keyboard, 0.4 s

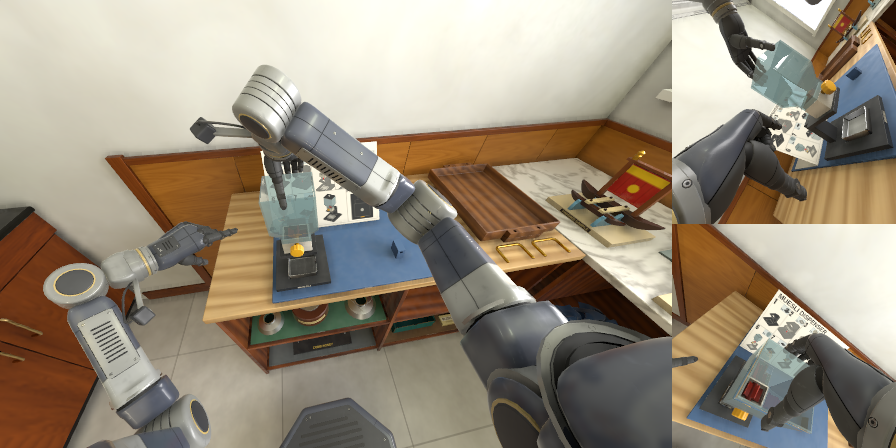R -121 306 420, -1 100 0, -15 0 99, 96, tips 13 -16 122, 21 101 126, 4 99 125, -13 99 122, -28 95 107. L -296 443 355, 22 76 61, -70 56 -45, 69, tips 15 10 124, 15 -103 125, 6 -44 74, -10 -40 66, -21 -39 59. Base. Camera 653, 0 71 70, 100 0 0

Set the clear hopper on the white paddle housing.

R> r32 thumb 1 -10 -6 index 0 11 -5 middle 0 13 -3 ring 0 11 -3 little 0 9 -4 L> x1
